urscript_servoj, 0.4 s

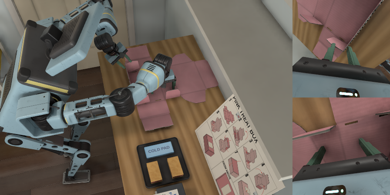R joints 132 5 -102 58 -79 85 -44, 630 -32 15, 1 -1 -100, -100 -10 -1, 107. L joints 138 35 -91 132 -105 94 -149, 455 120 88, 47 5 -88, -80 -40 -45, 38. Torso joints 277. Base. Camera 447 -999 1271, 6 59 -80, 99 -13 -3
servoj([2.3032, 0.0902, -1.7737, 1.0173, -1.3775, 1.4767, -0.7614]) # right
rq_move(8) # right
servoj([2.4112, 0.6075, -1.5884, 2.3099, -1.8312, 1.6421, -2.6024]) # left
rq_move(167) # left
set_torso([0.277])
set_base([0.000, 0.000, 0.0000])

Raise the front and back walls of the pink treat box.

servoj([2.3028, 0.1052, -1.7862, 1.0662, -1.4061, 1.4414, -0.7281]) # right
rq_move(5) # right
servoj([2.3221, 0.4647, -1.5570, 2.0665, -1.6785, 1.6158, -2.5162]) # left
rq_move(60) # left
set_base([0.000, 0.000, 0.0001])
